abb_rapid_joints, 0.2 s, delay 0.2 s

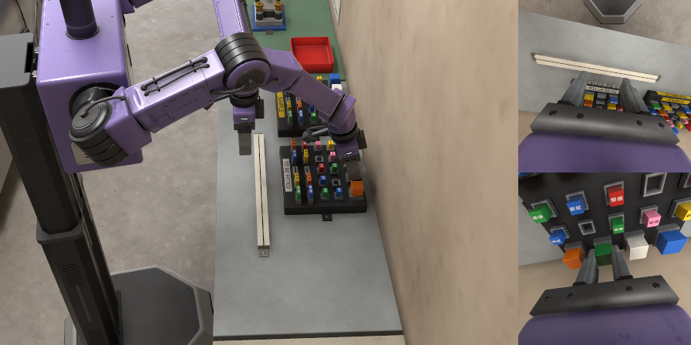R joints 115 -4 16 73 -26 -37 58, 631 -133 927, 27 -5 -96, 19 98 0, 27. L joints 111 5 70 103 85 81 -123, 368 -70 1023, 0 0 -100, 18 98 0, 60. Torso joints 833. Base. Camera 176 -1152 1987, 15 70 -70, 98 -21 -1
T_ROB_R: MoveAbsJ [115.3,-3.8,16.2,73.3,-25.9,-37.3,57.6], vmax, fine, tool0;
T_ROB_R: g_MoveTo 26.7;
T_ROB_L: MoveAbsJ [111.1,5.1,69.8,102.7,84.7,81.4,-123.4], vmax, fine, tool0;
T_ROB_L: g_MoveTo 59.7;
Set_torso [833.0];
Set_base [0.0,0.0,0.0];

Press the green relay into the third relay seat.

T_ROB_R: MoveAbsJ [113.1,-3.6,16.4,71.3,-25.4,-38.1,56.7], vmax, fine, tool0;
T_ROB_R: g_MoveTo 0.0;
T_ROB_L: MoveAbsJ [110.9,4.9,69.7,101.8,85.0,81.5,-124.2], vmax, fine, tool0;
Set_torso [831.7];
